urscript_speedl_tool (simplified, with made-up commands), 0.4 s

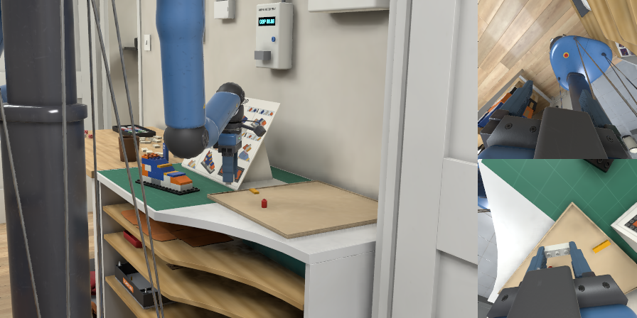R -21 370 1626, 1 100 0, 18 0 98, 46. L -516 352 1513, -2 100 -9, 93 -1 -36, 94. Base. Camera 451, 0 19 98, 100 -1 0

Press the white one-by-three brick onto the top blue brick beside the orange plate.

right: speedl(in_tool([0.227, 0.144, -0.054, -0.01, 0.01, 0.48]), a=5)
right: rq_move(156)
left: speedl(in_tool([0.000, 0.000, 0.000, 0.00, 0.00, 0.00]), a=5)
left: rq_move(0)
set_base([0.000, 0.000, 0.000])
